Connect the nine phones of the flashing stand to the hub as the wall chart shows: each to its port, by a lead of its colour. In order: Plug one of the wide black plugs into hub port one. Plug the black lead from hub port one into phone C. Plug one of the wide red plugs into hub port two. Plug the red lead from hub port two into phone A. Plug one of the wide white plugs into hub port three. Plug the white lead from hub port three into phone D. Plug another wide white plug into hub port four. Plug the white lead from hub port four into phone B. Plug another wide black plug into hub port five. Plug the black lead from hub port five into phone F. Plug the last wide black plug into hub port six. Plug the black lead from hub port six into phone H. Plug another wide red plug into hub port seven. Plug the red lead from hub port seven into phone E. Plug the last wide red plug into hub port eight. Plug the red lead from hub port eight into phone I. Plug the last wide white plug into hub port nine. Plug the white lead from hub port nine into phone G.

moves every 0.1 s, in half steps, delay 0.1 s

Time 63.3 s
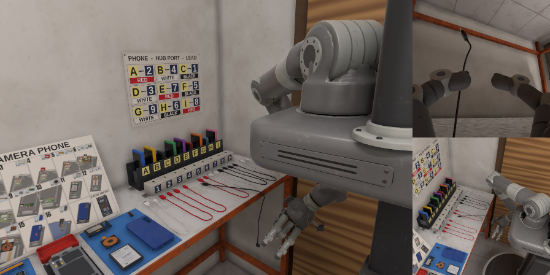C515 R557652459438574526461500408026t500474658i530625657m500524660r470625657e551517468

R515552514
R512542512
R508530510
R504516505
R502504501
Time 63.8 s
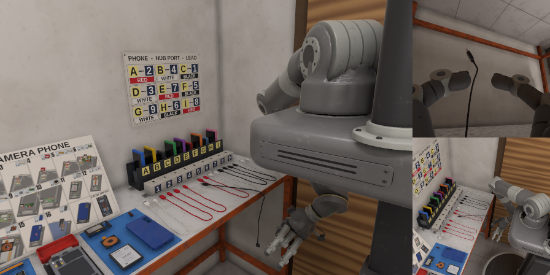C515 R560664463438574526461500408026t500474658i530625657m500524660r470625657e555528465

hold
hold
hold
R500498500
Re496502502
Re495504504
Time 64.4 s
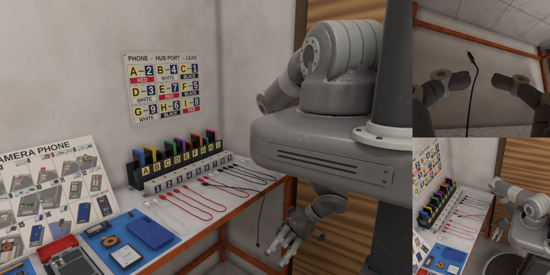C515 R560664463439574526461500408026t500474658i530625657m500524660r470625657e555528465

Re497504505
Re496502507
Re495504509
Re495506509
Re495506509
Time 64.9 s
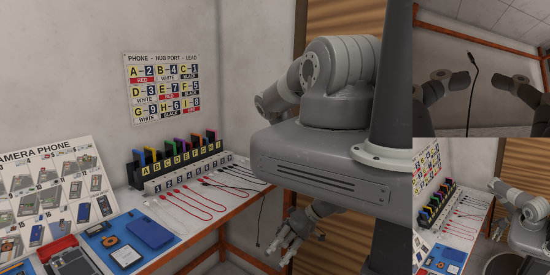C515 R560664463439575526460500408026t500474658i530625657m500524660r470625657e554529467

Re495506509
Re495506509
Re496506507
Re497506505
Re497506505
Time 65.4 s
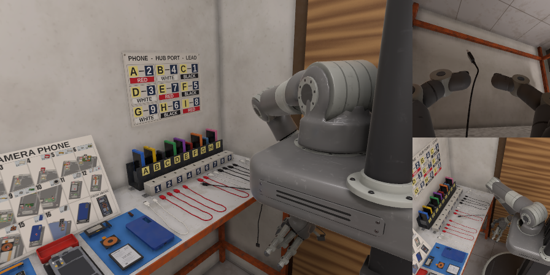C515 R560664463439575526461500408026t500474658i530625657m500524660r470625657e552531469

Re495508504
Re495508504
Re498504503
Re496504502
Re497506501
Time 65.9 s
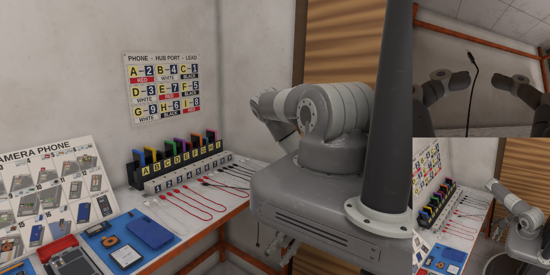C515 R560663463439575527460500408026t500474658i530625657m500524660r470625657e550532470

R500502500e497506501
hold
hold
hold
hold
R493506503507500500500
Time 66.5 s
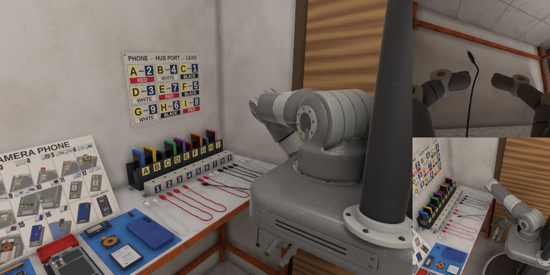C515 R560664463439574526461500408026t500474658i530625657m500524660r470625657e550533470

R487510506514500497500
R480516509523502493500
R472522511530502490500
R472524511532502489500
R471524513533502487500
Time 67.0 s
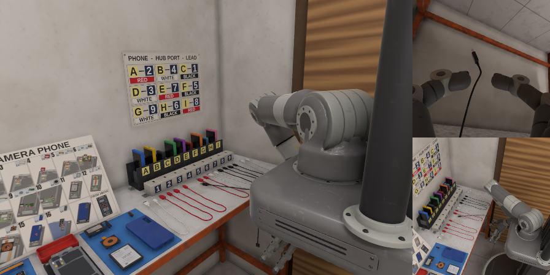C515 R556667465442572539461517410026t500474658i530625657m500524660r470625657e549536470

R471524513533502487500
R472524511532504486500
R478518510525504489500
R484512507516502493500
R493506503508502495500
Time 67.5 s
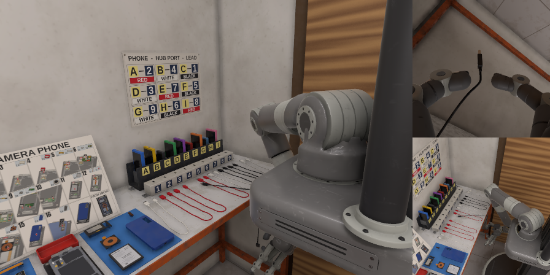C515 R549673469451564560463547420026t500474658i530625657m500524660r470625657e550545469

hold
hold
hold
R499506502
R496514502502502501500
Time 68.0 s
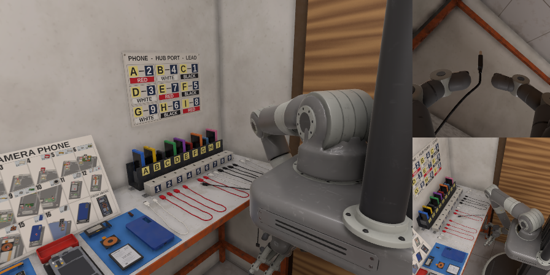C515 R548674469453563562463550422026t500474658i530625657m500524660r470625657e550546469

R493520508503502499500
R490522513
R486516515501502498500
R487508518
R492502514
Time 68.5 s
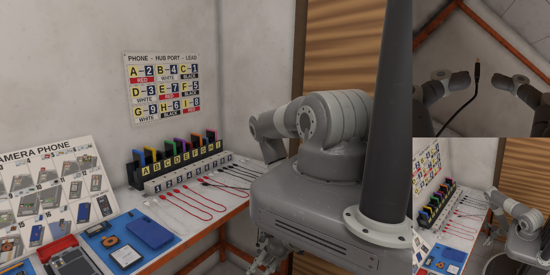C515 R545679472455562564462552423026t500474658i530625657m500524660r470625657e549550468

R495500509
R497500505
hold
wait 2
Rt500506500m500495500
hold
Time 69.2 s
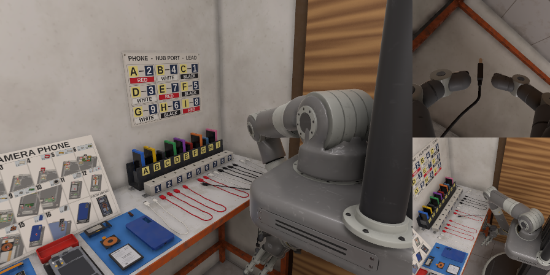C515 R544679474455562564462552423026t500474658i530625657m500524660r470625657e547549468

Rm500495500
Rt500503500m500495500
Rt500502500m500495500
Rt500502500m500495500
Rt500503500m500495500
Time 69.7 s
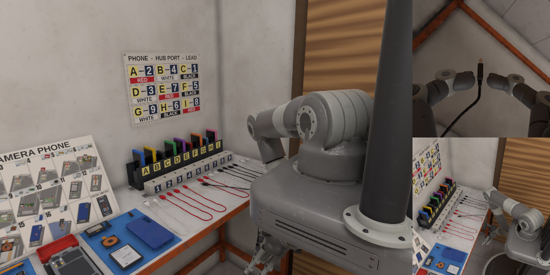C515 R544679474455562564462552423013t500480658i530625657m500517660r470625657e547549467

Rt500504500m500495500
Rt500504500m500495500
Rt500504500m500495500
Rt500502499i500499501m500496498r500499501
Rt500506495i500494505m500489492r500494505
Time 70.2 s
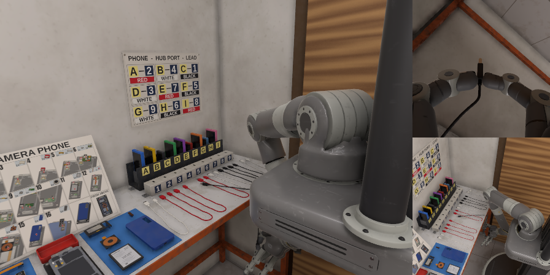C515 R544679474455562564462552423004t500483658i530625657m500511661r470625657e547549467

Rt500511492i500493506m500481487r500493506
Rt500512492i500493506m500480486r500493506
Rt500513493i500492506m500480487r500492506
Ri500492506r500492506
Ri500492506r500492506
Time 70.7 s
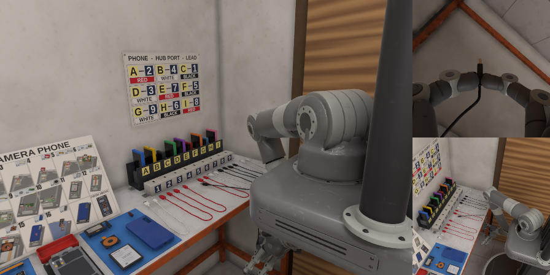C515 R544679474455562564462552423001t500485657i530617663m500510659r470617663e547549467

Ri500492505m500479487r500492505
Ri500492505r500492505
Ri500511491r500511491
Ri500513491r500513491
hold
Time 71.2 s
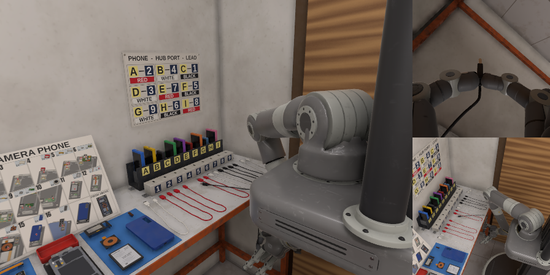C515 R544679474455562564462552423001t500485657i530607670m500510659r470608670e547549467

Ri500510492r500510492
Ri500507494r500507494
hold
Ri500503497
hold
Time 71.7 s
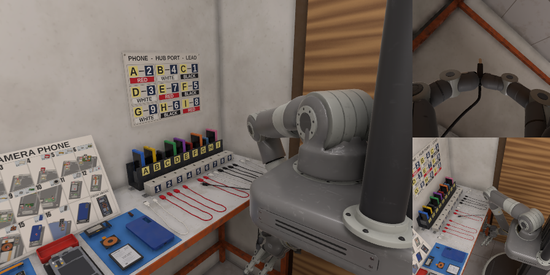C515 R544679474455562564462552423001t500485657i530625657m500510659r470625656e547549467

hold
hold
R501488498
R502476497
R506464494
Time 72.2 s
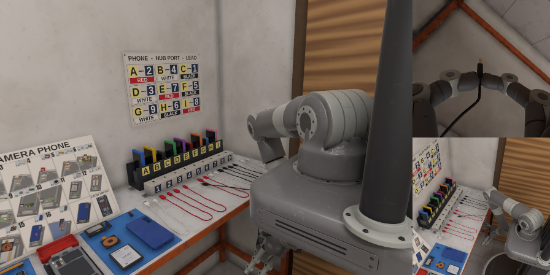C515 R544678474455562564462552423001t500485657i530623658m500510659r470626656e547549468

R507452492
R507448492
R507448492
R507448492
R507446492
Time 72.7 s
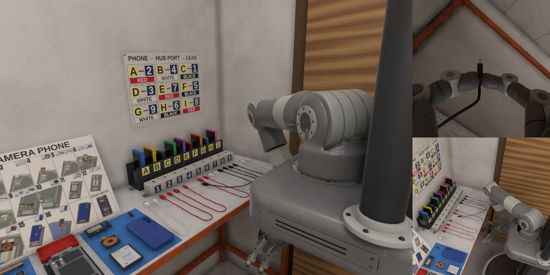C515 R546665472455563564462552423001t500485657i530623658m500510659r470626656e548538470

R506446494
R506448494
R507448492
R507450492
R505460496
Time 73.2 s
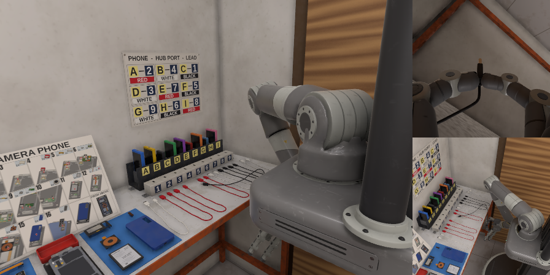C515 R548650470455563564462552423001t500485657i530623658m500510659r470626656e548525471

R504474498
R503486499
hold
hold
hold
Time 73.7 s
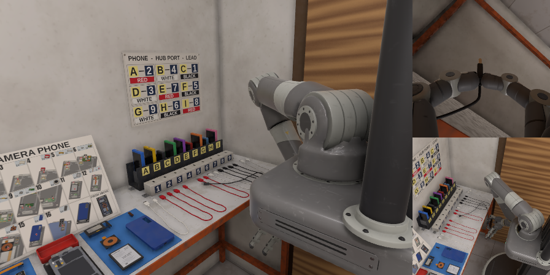C515 R549644469455562564462552423001t500485657i530623658m500510659r470626656e548519470

hold
hold
R500492500
R500480500e503480499
R501466498e503468499
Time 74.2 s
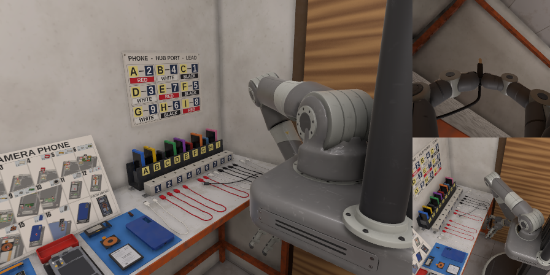C515 R549643469455562564462552423001t500485657i530623658m500510659r470626656e548518470

R500456500e500456500
R500450500e498450499
R498456499e498456499
R498468499e500468500
R500472500e502472501
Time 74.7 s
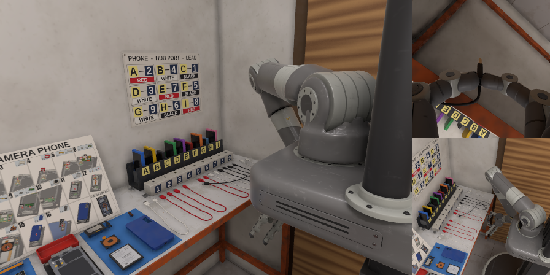C515 R549631469455562564462552423001t500485657i530623658m500510659r470626656e548506470

R500466500e502466501
R500460500e500462500
R500458500e500458500
R500460500e500460500
R500462500e500462500
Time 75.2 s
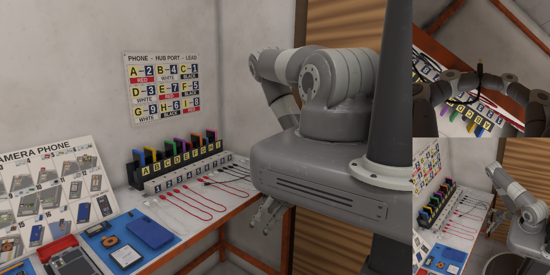C515 R549621469455562564462552423001t500485657i530623658m500510659r470626656e549496470

R500462500e500464500
R500460500e500462500
R500464500e502464501
R499474502e502474501
R500488500
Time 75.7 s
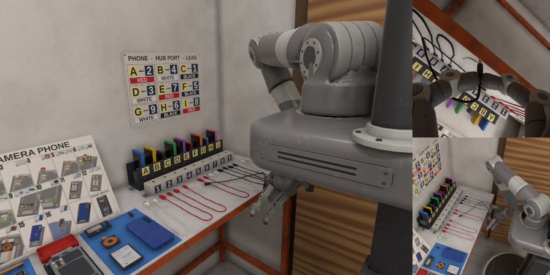C515 R549610469455562564462552423001t500485657i530623658m500510659r470626656e549486470

hold
hold
hold
hold
R496492502
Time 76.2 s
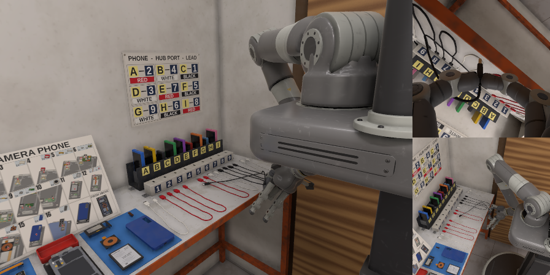C515 R549609469455562564462552423001t500485657i530623658m500510659r470626656e549484470

R490484505
R478474510497502501500
R462462517495502504500
R444454523492504505500
R431448526491506504500
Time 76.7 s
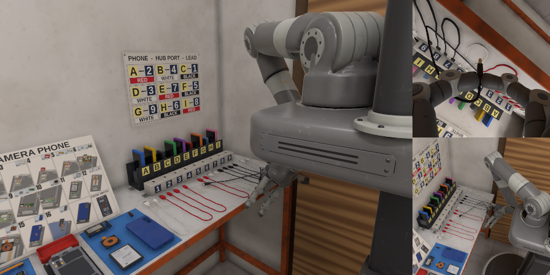C515 R544603471455563563461550423001t500485657i530623658m500510659r470626656e543476469

R421448527491506504500
R416450527490506505500
R416454524489508507500
R412456522487508506500
R411460519488508504500
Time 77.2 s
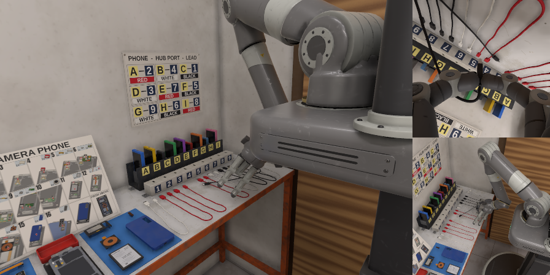C515 R522590479455566560453540421001t500485657i530623658m500510659r470626656e525451455

R412464519488508504500
R411470516487508506500
R410472514487510506500
R409476511487510506500e487460452
R407482507485510505500e489470461
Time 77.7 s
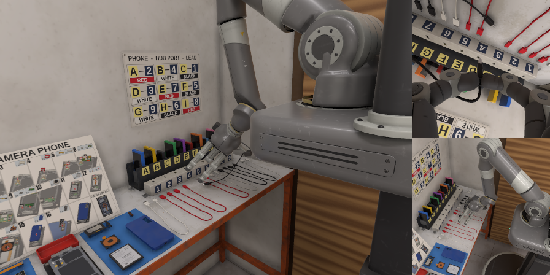C515 R497581483456571555445527421001t500485657i530623658m500510659r470626656e515434438

R407488503485510505500
R405492499484510507500
R404500496484512507500
R406506493485512505500
R410516486484512504500
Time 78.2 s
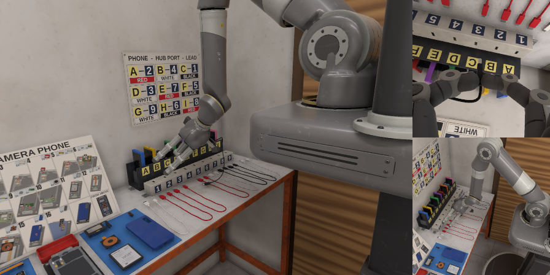C515 R471578484457576549435512425001t500485657i530624658m500510659r470626656e510430429

R415526482485510505500
R428532485488510504500
R438536491491508504500
R450538502493504503500
R461536514495502501500
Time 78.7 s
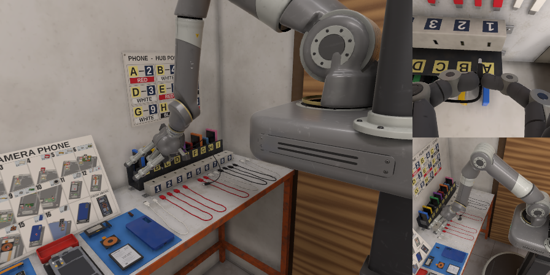C515 R449586480458580544428500431001t500485657i530624658m500510659r470626656e499437426

R470534519497502501500
R476532521
R484526516
R490520513
R495514509
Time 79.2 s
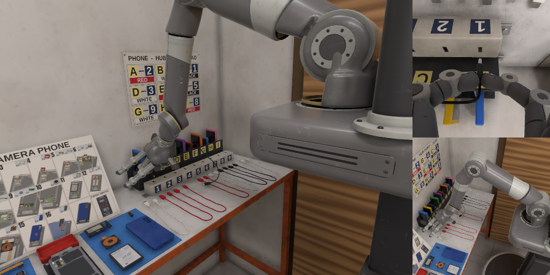C515 R440595485459581542426498432001t500485657i530624658m500510659r470626656e494447429

R495508504
hold
hold
hold
hold
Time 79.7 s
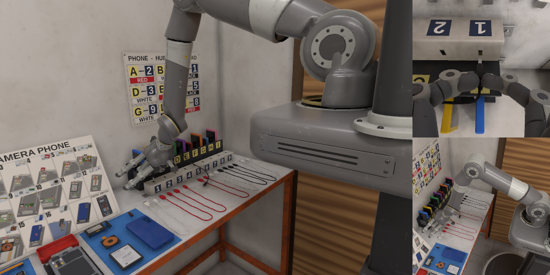C515 R439598486458580542426498432001t500485657i530624658m500510659r470626656e493450430

hold
hold
hold
hold
hold
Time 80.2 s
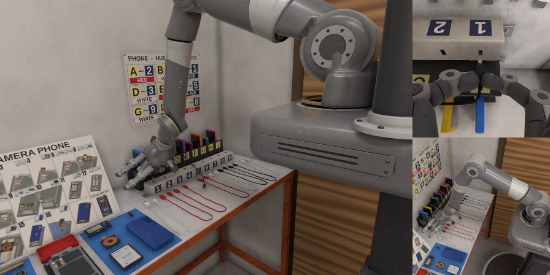C515 R439598486458580542426498432001t500485657i530624658m500510659r470626656e493450430

hold
R503506499499502502500
R503512499498502503500
R500512500
R500510500
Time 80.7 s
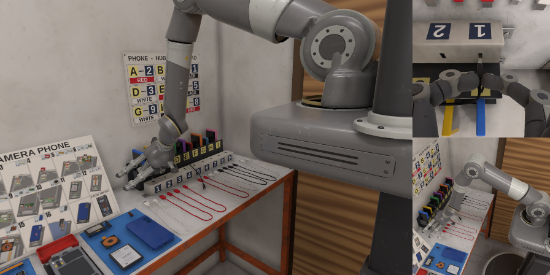C515 R440599486458580542426496433001t500485657i530624658m500510659r470626656e493451432

R501508498
R502506501
hold
hold
R500506500
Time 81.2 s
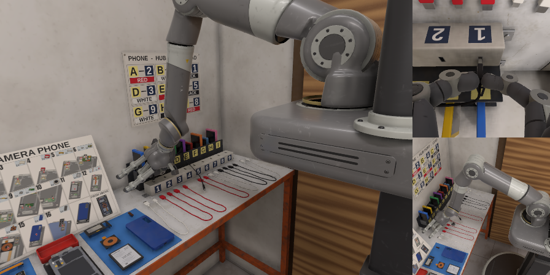C515 R440600486457580542426496433001t500485657i530624658m500510659r470626656e493452432

R501506498
hold
R504506498
R505506496e505504508
R505506496
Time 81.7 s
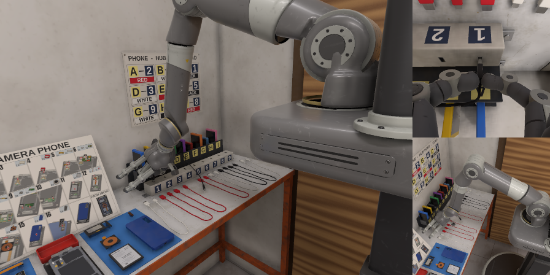C515 R440600485457580542426496433001t500485657i530624658m500510659r470626656e493452432

R505504496
R505504496
R505504496
R505504496
hold
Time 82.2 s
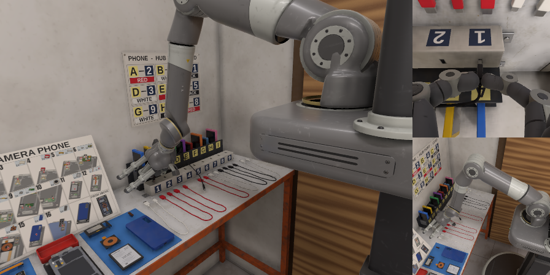C515 R440600485457580542426496433001t500485657i530624658m500510659r470626656e494452433

R500504500
R499506502
R499506502
hold
hold
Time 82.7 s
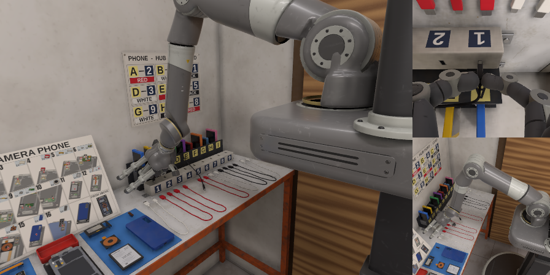C515 R440601485457580542426496433001t500485657i530624658m500510659r470626656e494452433

R499508502
R499510502
R502512501
R500514500
R500516500
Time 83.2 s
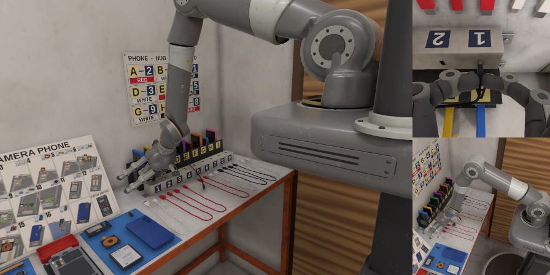C515 R440601485457580542426496433001t500485657i530624658m500510659r470626656e494453433

R500518500
R500520500
R500520500i500504496r500501499
R500520500
hold
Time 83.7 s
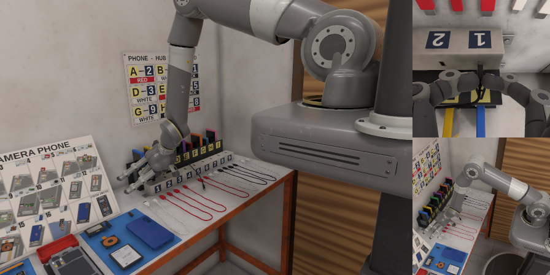C515 R440601485457580542426496433002t500485656i530625657m500510658r470626655e493453433

Rr500501499
hold
R500520500498500499500
R501520503498492499500
R501520503498486499500
R501516503498498499500
R500510500500514500500
R498510499500522500500
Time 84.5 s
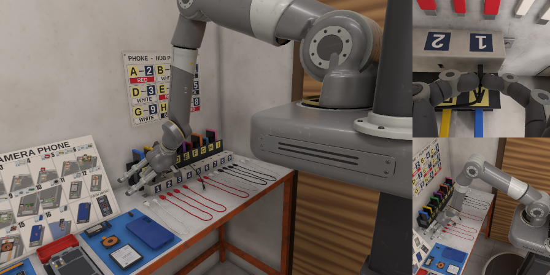C515 R440603485455580540429496429001t500485656i530625657m500510659r470626655e495454436

R500510500500520500500
R500510500500504500500
R502510501500490500500
R502510501500490500500
hold
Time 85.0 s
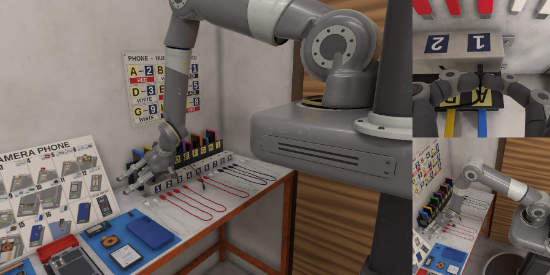C515 R440603485458580543424496435001t500485656i530625656m500510659r470626655e492454432

hold
R502512501
R502514501
R503516499498500499500
hold
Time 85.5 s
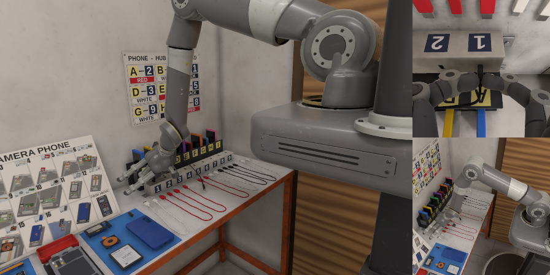C515 R440603485457580543426496433001t500485656i530625656m500510659r470626655e492454433

R503518499
hold
hold
R503508499t500506497i500502499m500488494
R503502499t500501500i500501500m500499500r500501500
Rt500498500m500501500
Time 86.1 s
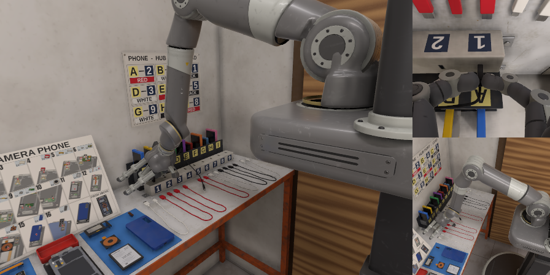C515 R440603485458580542426496433002t500485657i530626656m500510659r470626655e493454433

R500502500t500497500m500502500r500501500
R500502500t500496500i500499501m500503500
Rt500495500m500506500r500503497
Rt500495501m500507501r500501499
Rt500498501m500505501r500499501
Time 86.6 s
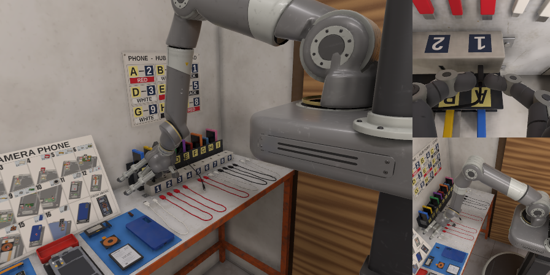C515 R440603485458580542426496433011t500480657i530625656m500515659r470626656e493454433

Rt500498501m500504501
R502498497i500499500m500502500
R507494492
R512490488
R517486483
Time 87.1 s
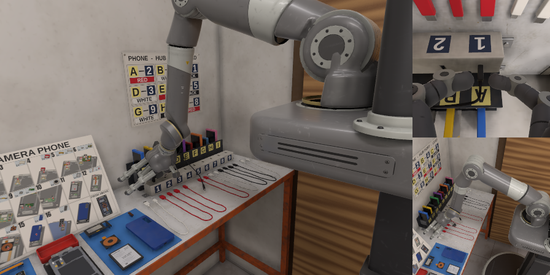C515 R441602484458580542426496433018t500478658i530624657m500520660r470625657e493453433

R527480474i500501500
R532472470e519464495
R533470468e520464493
R529474471e513468489
R521482477e508478491
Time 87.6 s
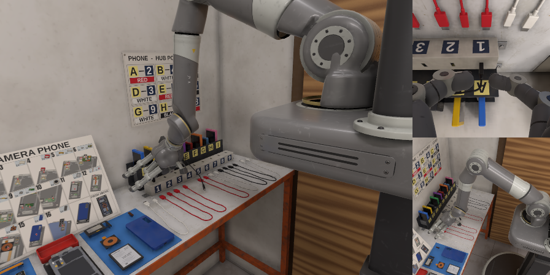C515 R449595476458580542426496433019t500478658i530625656m500520660r470625657e497445431

R514488485e506486494
Re502494497
R503500499
hold
hold
R510498499498500499500t500496500m500504500
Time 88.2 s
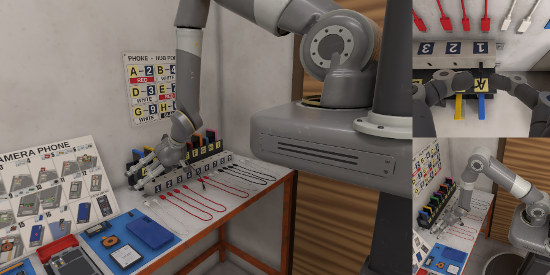C515 R452593474458580542426496433019t500478658i530625657m500520660r470625657e498441429

R522496499496500495500
R540494499493498491500
R557492499488498488500
R571490498485498486500
R578488498484498484500
